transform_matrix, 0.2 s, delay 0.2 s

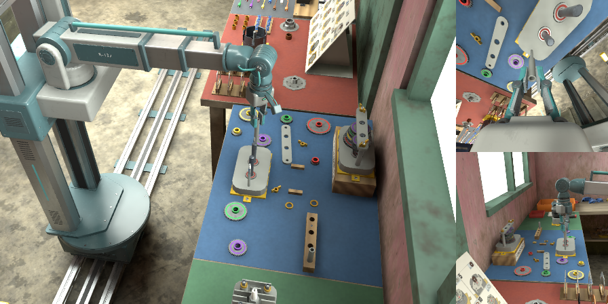R 695 -98 163, -2 2 -100, -77 -64 1, 14. Camera 788 -1183 1134, -12 69 -72, 99 17 0
matrix: 0.637 -0.770 -0.021 0.695 -0.770 -0.638 0.016 -0.098 -0.026 0.006 -1.000 0.163; gripper: 0.014

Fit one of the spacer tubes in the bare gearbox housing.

matrix: 0.637 -0.770 -0.020 0.695 -0.770 -0.638 0.016 -0.098 -0.025 0.006 -1.000 0.110; gripper: 0.000
